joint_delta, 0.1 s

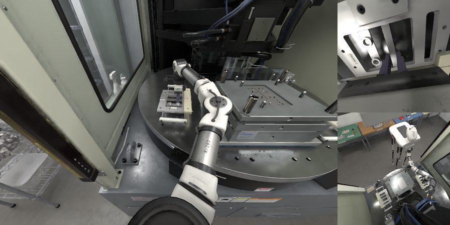R joints 33 102 -92 54 101 -96 -62, 902 -63 258, 0 -1 -100, 99 -11 0, 16. Torso joints 685. Base. Head 0 40. Camera 258 0 685, 76 0 -64, 0 -100 0

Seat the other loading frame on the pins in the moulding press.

R551538533608528480554485 T503 B500500500
